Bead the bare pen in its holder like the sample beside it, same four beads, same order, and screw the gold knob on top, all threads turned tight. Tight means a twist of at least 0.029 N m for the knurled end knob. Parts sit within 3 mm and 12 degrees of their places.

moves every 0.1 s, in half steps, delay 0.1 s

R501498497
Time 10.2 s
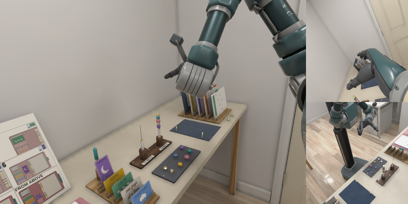C519 R523526411457527586583473549096t515488623i521606624m504606625r487607622l472604602e563460387

Rm500498500
Ri498500500m500481499r500489501l500498501
Ri496500500m500456485r500458494l502476507
Ri495500500m502444462r502436467l506446496
Rm502458456r503448447l507438468
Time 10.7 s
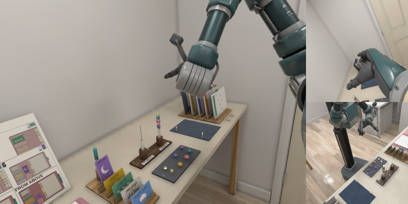C519 R523526411457527586583473549081t515488623i517606624m504562610r488564614l474578609e563460387

Ri498500500m502481468r502476456l504462454
Rl502488462
Rm500499494l500500484
Rm500500495r500501495l501500494
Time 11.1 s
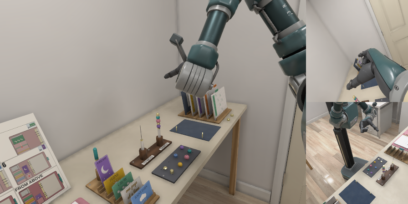C519 R523526411457527586583473549071t515488623i516605624m506543578r490540571l479539562e563460387

Rr500500498l500500498 B502498494
Rr500500498 B505494480
Rr500500498 B510488461
Rr500500498 B514483446
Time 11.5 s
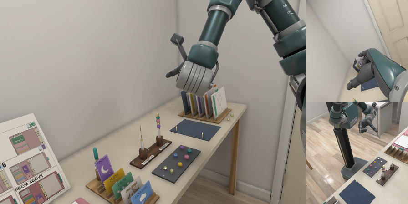C519 R527526417462527589585472545072t515488623i516605624m506543574r490540567l478539560e566460391

B516480438
B516480438
B514482446
R502498492 B510487461
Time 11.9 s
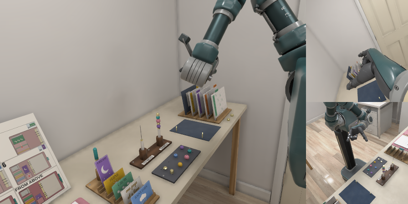C519 R544526439478527594592473529072t515488623i516605624m506543574r490540566l478539560e578460406

B505494480
hold
hold
hold
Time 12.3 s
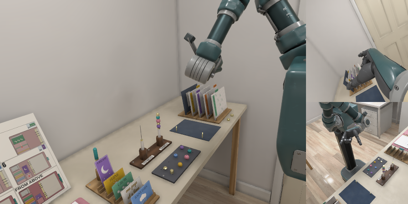C519 R547526442481527595593473526072t515488623i516605624m506543574r490540566l478539560e580460408

hold
hold
hold
hold
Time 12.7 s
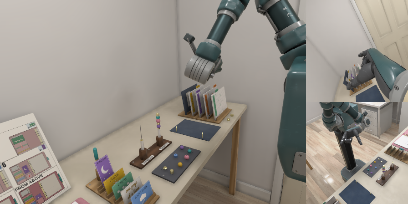C519 R548526442481527594593473526072t515488623i516605624m506543574r490540566l478539560e580460408

hold
Rt500504501i500497501
Rt500509501i500491501
Rt500511501i500489501
Rt500512500i500488500
Rt500511496i499488491
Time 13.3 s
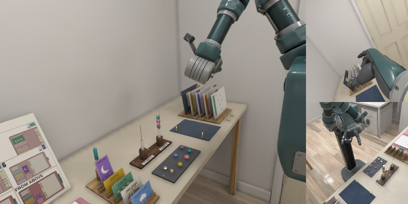C519 R548526442481527594593473526056t515498624i516595625m506543574r490540566l478539560e580460408

Rt500512489i500487485
Rt501512483i501489484
Rt500508486i501490490
Rt500510491i501490496
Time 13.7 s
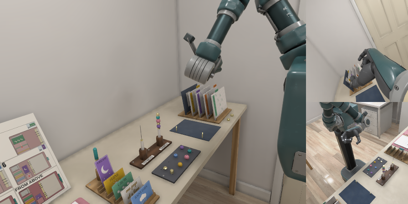C519 R548526442481527594593473526032t516514612i516578610m506543574r490540566l478539560e580460408

Rt500509497i500497499
Rt501504499i501496500
Rt501502500i500498500
Rt500501500
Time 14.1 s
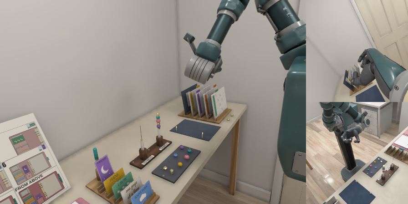C519 R548526442481527594593473526021t517522606i517572608m506543574r490540566l478539560e580460408

Rt500502500
Rt500500499i500498500
Rt500499500i500501500
Rt500501500i500501500
Ri500501500
Rt500501500
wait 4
R502498495
R501498493
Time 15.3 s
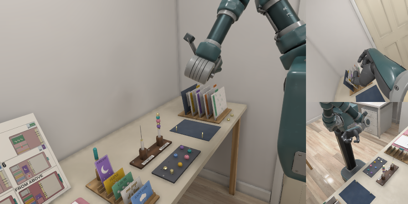C519 R548526442481527594593473526018t517524606i517570608m506543574r490540566l478539560e580460408

hold
hold
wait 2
R501504497497500499500
R504514498493502499500
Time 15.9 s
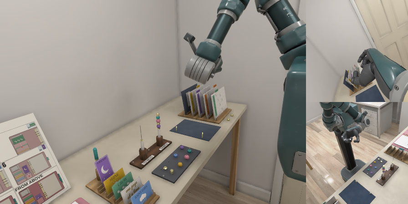C519 R548526442481528594593473526018t517524606i517570608m506543574r490540566l478539560e580460408

R505526497486504499500
R509540495478506498500
R511554494470508498500
R515568490463510499500
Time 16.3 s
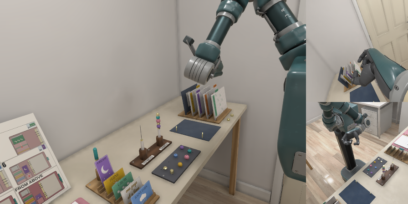C519 R549535441486542590593475526018t517524606i517570608m506543574r490540566l478539560e580463413

R518578483456512498500
R521586475449516498500e511542562
R522594465443518499500e514552569
R526600455436520500500e517558570
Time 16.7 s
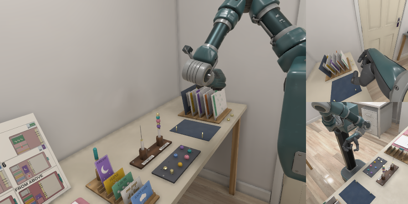C519 R554554436496571570596483523018t517524606i517570608m506543574r490540566l478539560e582471425

R527598440432522500500e524564571
R528594424426526501500e529572571
R525588412421530501500e536582572
R520576401419536505500e546588569
